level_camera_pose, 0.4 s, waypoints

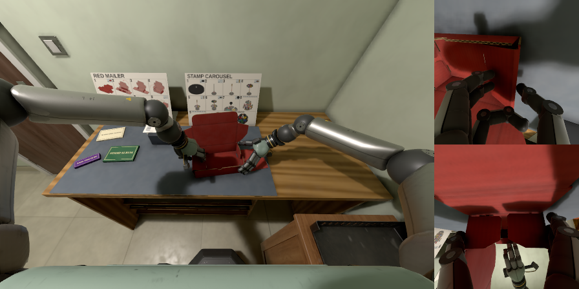R 110 564 423, -78 62 -5, 10 4 -99, 126, tips 0 -83 141, 23 76 146, 0 76 146, -23 78 144. L -102 536 402, 22 94 26, -97 24 -6, 38, tips 0 26 145, 23 -29 146, 0 -29 146, -23 22 97. Base. Head 0 48. Camera 612, 0 75 67, 100 0 0
R527641356422562495510504401126t500500500i500500500m500500500r500500500 L474634351522594526403524494038t500500500i500500500m500500500r500500500 B500500500 E500500

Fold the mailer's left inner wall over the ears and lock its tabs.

R528641356422562495510504401126t500502501m500499501r500498500 L474637351494598521401497486037t500499500i500501500m500501500r500500501
